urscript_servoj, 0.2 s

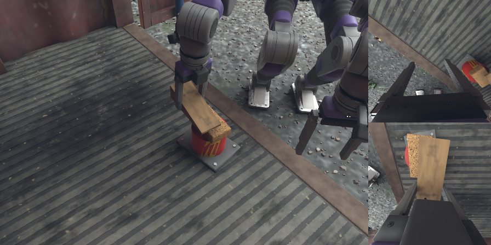R joints 18 52 149 -1 80 -56, 401 -353 165, -8 -7 -99, 63 -77 0, 60. L joints -20 60 118 -5 77 20, 566 -52 211, 0 0 -100, 0 -100 0, 80. Torso joints 25. Camera 955 -291 691, -66 -9 -74, -14 99 0
servoj([0.3067, 0.9053, 2.5969, -0.0137, 1.3958, -0.9820]) # right
rq_move(65) # right
servoj([-0.3446, 1.0525, 2.0562, -0.0848, 1.3401, 0.3549]) # left
rq_move(0) # left
set_torso([0.025])

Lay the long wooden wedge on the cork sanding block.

servoj([0.2250, 0.8976, 2.5828, -0.0287, 1.3969, -0.9076]) # right
rq_move(97) # right
